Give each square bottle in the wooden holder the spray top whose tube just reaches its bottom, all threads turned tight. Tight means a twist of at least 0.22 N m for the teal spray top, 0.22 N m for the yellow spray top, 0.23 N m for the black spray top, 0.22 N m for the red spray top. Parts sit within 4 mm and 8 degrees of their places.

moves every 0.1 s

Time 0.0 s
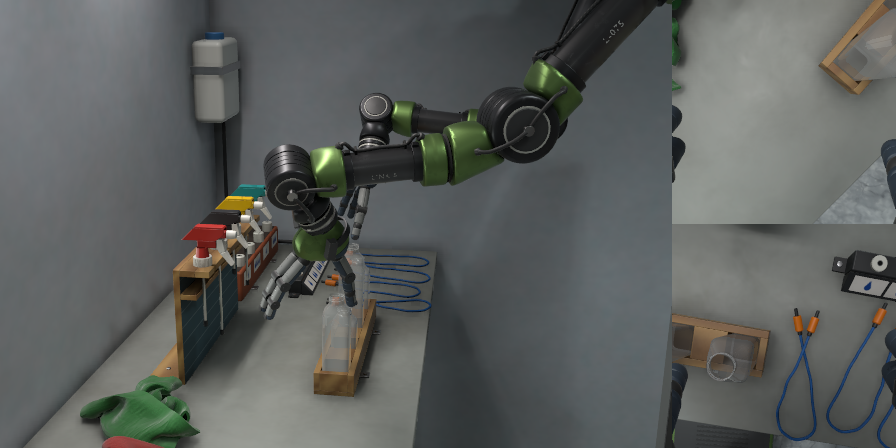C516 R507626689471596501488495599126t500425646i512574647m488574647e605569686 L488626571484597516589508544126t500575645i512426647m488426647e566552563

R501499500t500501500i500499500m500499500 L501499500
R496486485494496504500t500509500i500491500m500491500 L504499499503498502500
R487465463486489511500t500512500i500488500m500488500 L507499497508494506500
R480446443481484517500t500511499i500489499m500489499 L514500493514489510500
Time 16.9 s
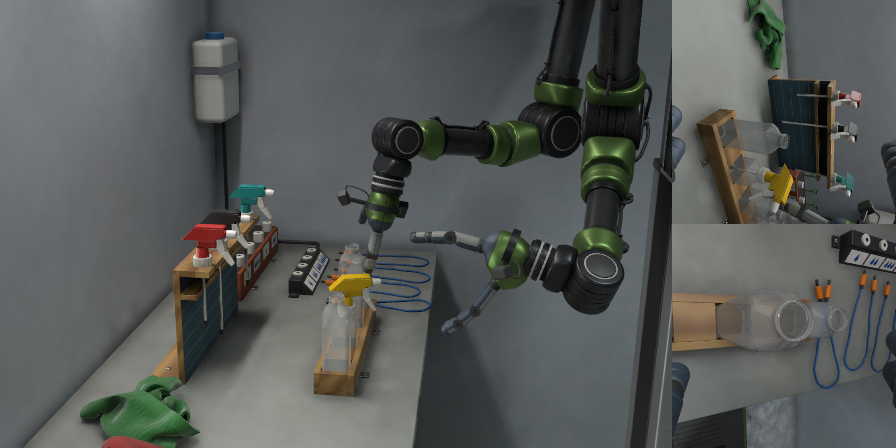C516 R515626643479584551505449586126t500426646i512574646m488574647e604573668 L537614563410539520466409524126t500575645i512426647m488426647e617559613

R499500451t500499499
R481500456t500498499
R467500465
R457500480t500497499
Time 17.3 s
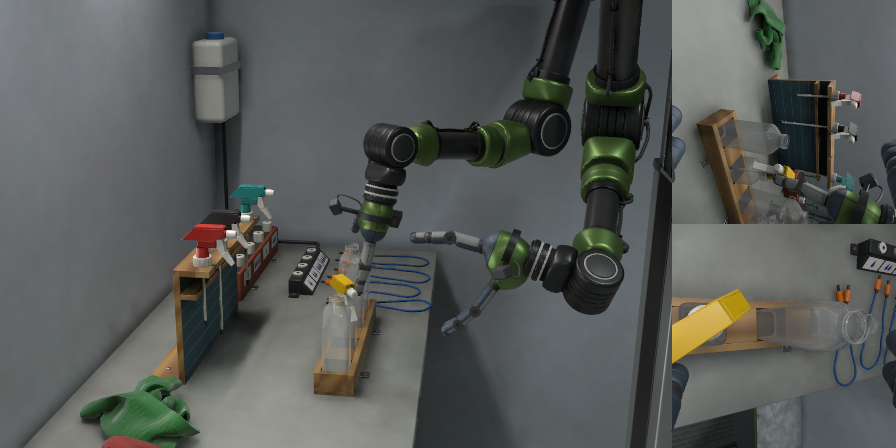C516 R508627630480583551505449586126t500426646i512574646m488574647e596571662 L537614563410539520466409524126t500575645i512426647m488426647e617559613

R454500496
R457499511
R465499522
R477499528
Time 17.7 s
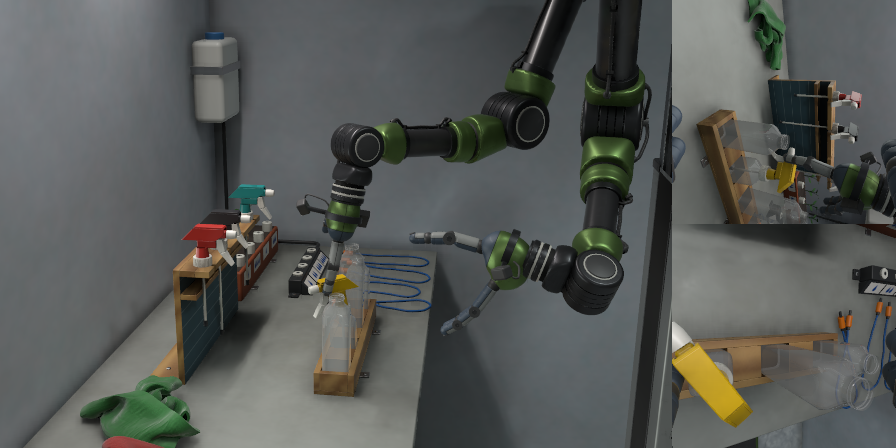C516 R496627631480584551505449586126t500424645i512574646m488574647e585567658 L537614562410539520466409524126t500575645i512426647m488426647e617559613

R486499529t500501501
R495500526
R500500522t500502501
R502500518
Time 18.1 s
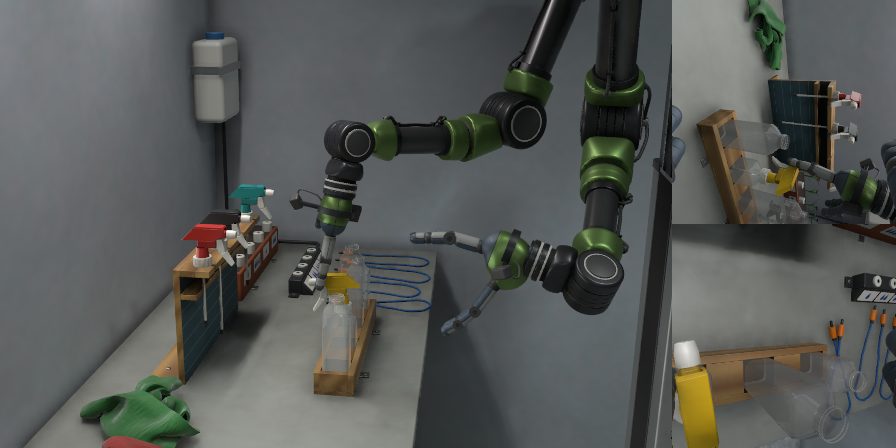C516 R492627640480584550505450586126t500419643i512574646m488574647e584567661 L537614562410539520466409524126t500575645i512426647m488426647e617559613

R503500514t500507503
R503500510t500510504
Rt500512505
Rt500514506
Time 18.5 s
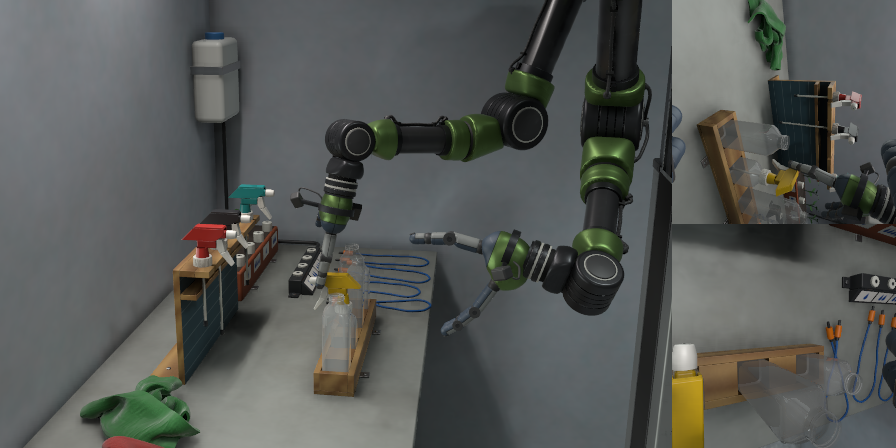C516 R492627642479584550505450586126t500417642i512574646m488574647e585568662 L537614562410539520466409524126t500575645i512426647m488426647e617559613

Rt500515506
Rt500517507
Rt500518507
Rt500518507
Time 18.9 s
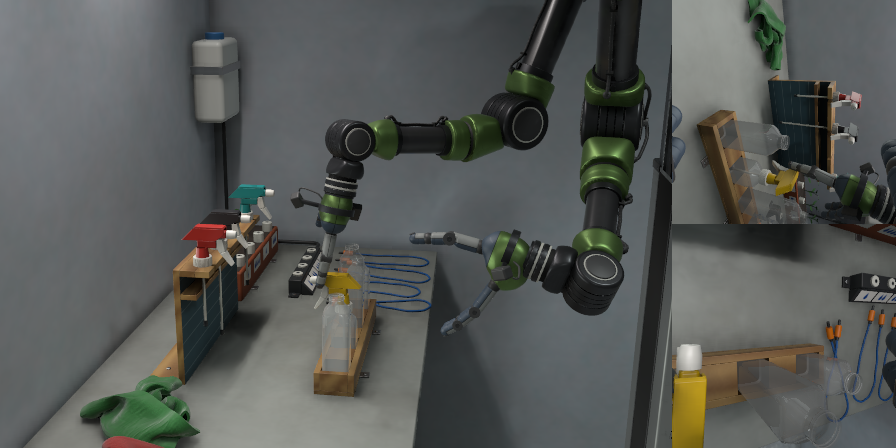C516 R492627642479584550505450586126t500420643i512574646m488574647e585568662 L537614562410539520466409524126t500575645i512426647m488426647e617559613

R502502499t500509504i500491500m500491500
R501505489t500506503i500487500m500488500
R500508481t500504502i500488500m500489500
R500508478i500489499m500489499
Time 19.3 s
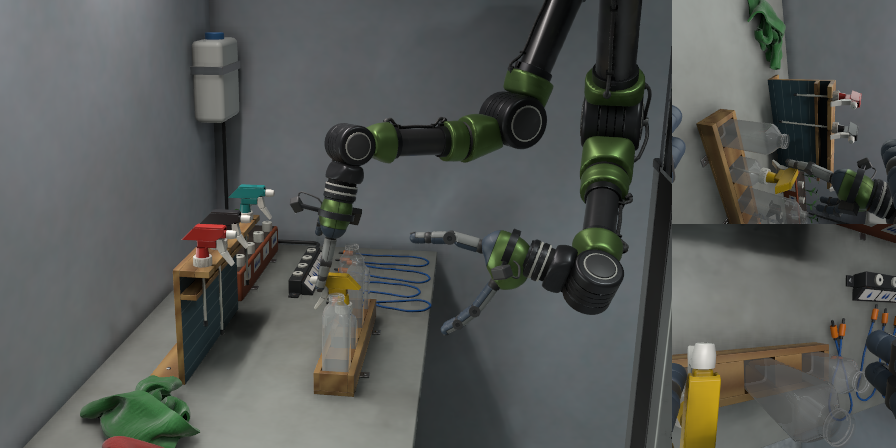C516 R492629639480584551505449586119t500425645i512560647m488561647e584567661 L537614563410539520466409524126t500575645i512426647m488426647e617559614

R500506477i500488500m500489500
R500505478i500488500m500489500
R500502479i500487500m500488500
R500495479i500488500m500488500
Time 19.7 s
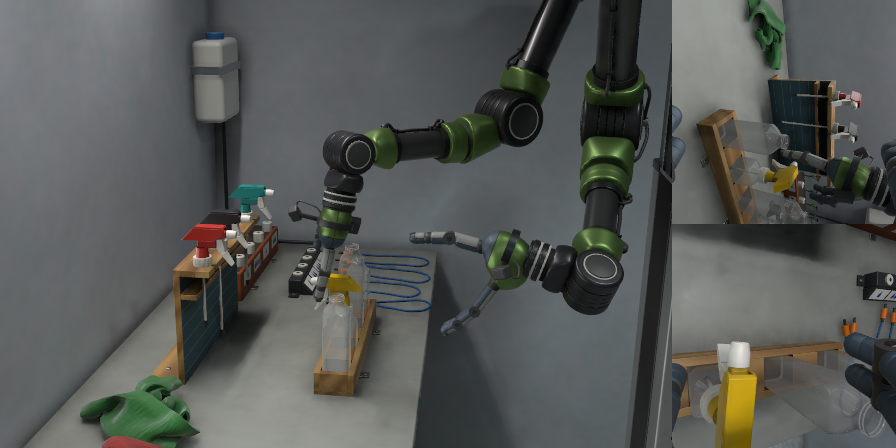C516 R492630632480584551505449586104t500425645i512545646m488547647e581565657 L537614562410539520466409524126t500575645i512426647m488426647e617559614

R499484480i500488500m500488500
R498470481499500501500i500488500m500488500
R496454481496500503500t500503501i500499500m500499500
R495440480490500508500t500513503i500495499m500495499
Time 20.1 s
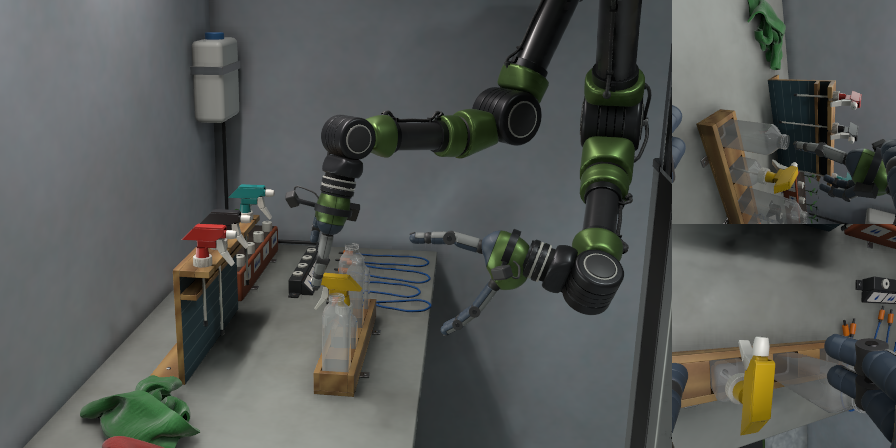C516 R491622626479584550506450586093t500425646i512535646m488536647e580564654 L537614563410539520466409524126t500575645i512426647m488426647e617559613

R489433477485500512500t500507500i500496500m500495500
R479433476481500515500t500509499m500495500
R464441475479500517500t500507498m500497500
R449453476479499517500t500509499
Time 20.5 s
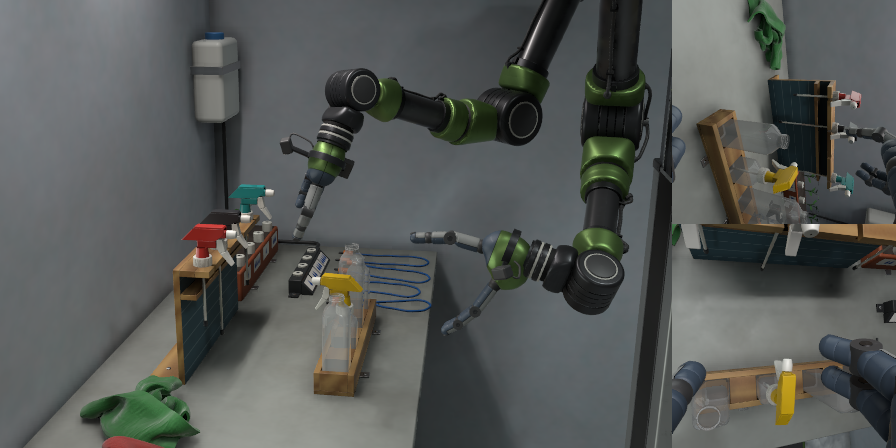C516 R484602617466588533512469594077t500438646i512531646m488532646e580564655 L537614562410539520466409524126t500575645i512426647m488426647e617559613

R438466478480499516500t500511499m500499500
R432477480482499515500t500511500
R434490483484500513500t500512500
R440504488488500510500t500512500
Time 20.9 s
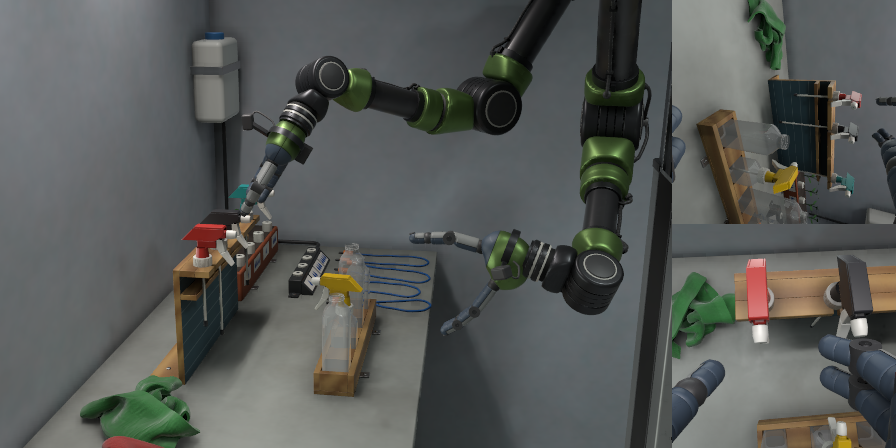C516 R463593610451586515514491599063t500451645i512531646m488531646e570559654 L537614562410539520466409524126t500575645i512426647m488426647e617559613

R450515493492500507500t500512500
R462519496495500504500t500512500
R475517499t500505499i500496499m500495499
R487511500t500512498i500489498m500489498
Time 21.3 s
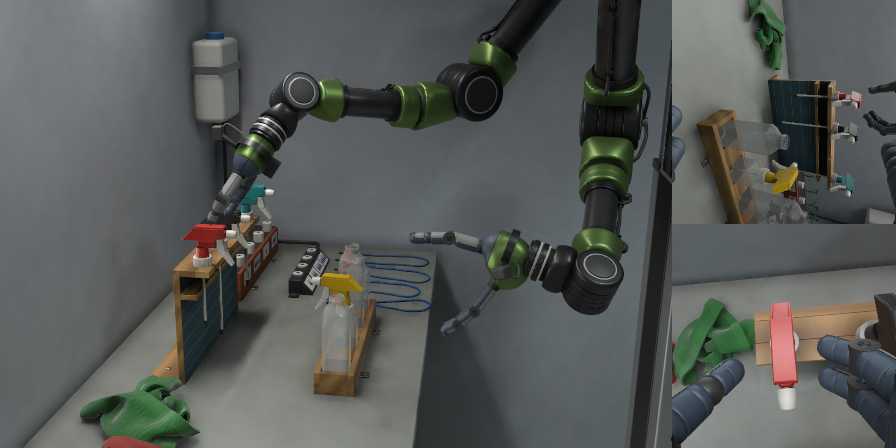C516 R447598608446584508515500599046t500465645i512529646m488529646e561552652 L537614562410539520466409524126t500575645i512426647m488426647e617559614

Rt500502500i500499500m500499500
Rt500501501i500504501m500505501
hold
hold
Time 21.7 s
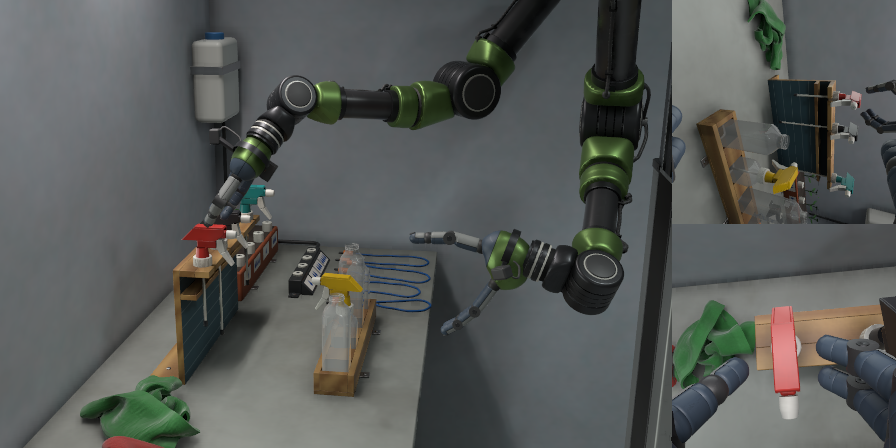C516 R447599608446584508515500599045t500468645i512530646m488530646e560551652 L537614562410539520466409524126t500575645i512426647m488426647e617559614

R498504501t500504500i500496500m500496500
R495509501500500501500t500505500
R491515502t500505500i500495500m500495500
R489518502t500505500i500495500m500495500
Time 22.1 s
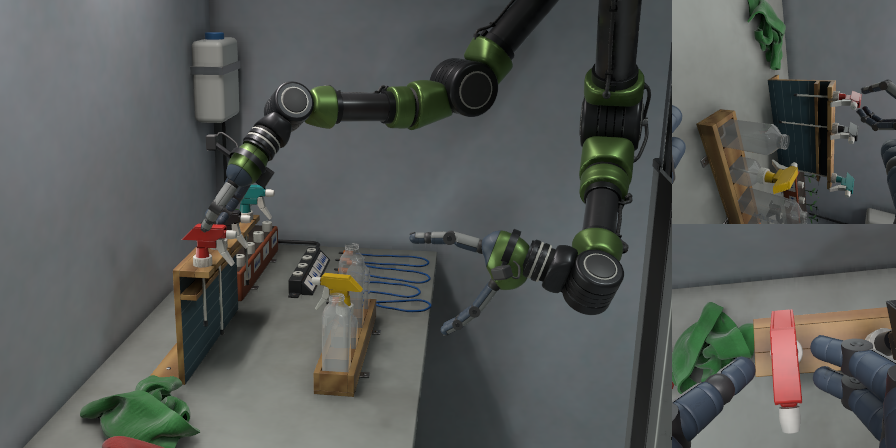C516 R444603608446583508515500599036t500473646i512525646m488526646e559550652 L537614562410539520466409524126t500575645i512426647m488426647e617559614

R490517502t500505500i500495500m500495500
R491514502t500505500i500495500m500495500
R495509502t500505500i500495500m500495500
Rt500505500i500495500m500495500
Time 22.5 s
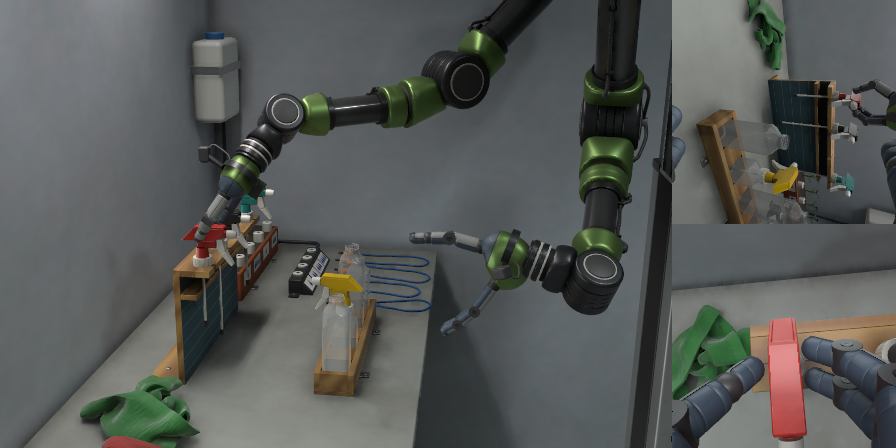C516 R441607608445583508515500599024t500479646i512519646m488520646e555546651 L537614562410539520466409524126t500575645i512426647m488426647e617559614

Rt500505500i500495500m500495500
Rt500505500i500495500m500495500
Rt500505500i500495500m500495500
Rt500501500i500499500m500499500
Rt500509496i500494497m500494497
